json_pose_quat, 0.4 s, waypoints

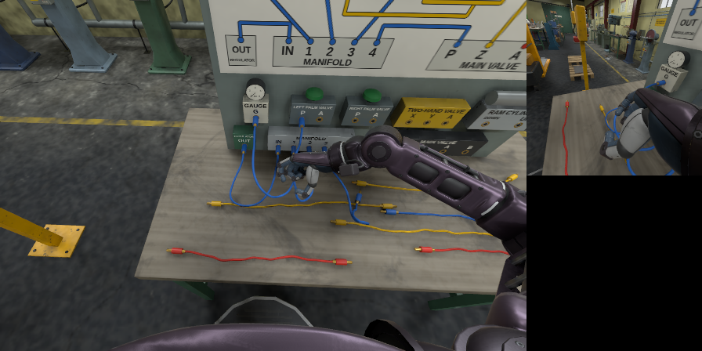R 387 -47 1002, -40 41 -82, 70 71 2, 18, tips 14 18 91, 14 61 91, 5 36 62, -9 34 56, -18 33 51. Base. Head 2 56. Camera 121 3 1445, 56 1 -83, 3 -100 0
{"arm": {"position": [0.387, -0.047, 1.002], "rotation": [0.275, -0.359, -0.883, -0.123], "gripper": 0.018, "thumb": [0.014, 0.018, 0.091], "index": [0.014, 0.061, 0.091], "middle": [0.005, 0.036, 0.062], "ring": [-0.009, 0.034, 0.056], "little": [-0.018, 0.033, 0.051]}, "base": [0.000, 0.000, 0.000], "head": [0.027, 0.978]}

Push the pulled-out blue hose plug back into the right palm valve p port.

{"arm": {"position": [0.387, -0.049, 1.002], "rotation": [0.276, -0.359, -0.883, -0.124], "index": [0.014, 0.060, 0.091], "ring": [-0.009, 0.034, 0.057]}, "base": [0.008, -0.062, 0.102]}
